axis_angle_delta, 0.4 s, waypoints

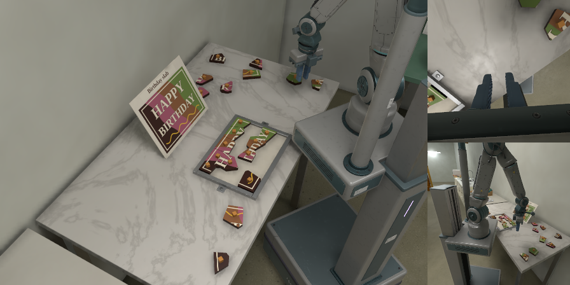R 340 72 140, 1 0 -100, -1 -100 0, 19. Base. Camera -636 915 1124, 61 -30 -73, -44 -90 0

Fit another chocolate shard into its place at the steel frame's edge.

position: -2.2 15.8 -0.7; rotation: 0.04 0.01 1.00 10.4
base: 0.0 0.0 0.0
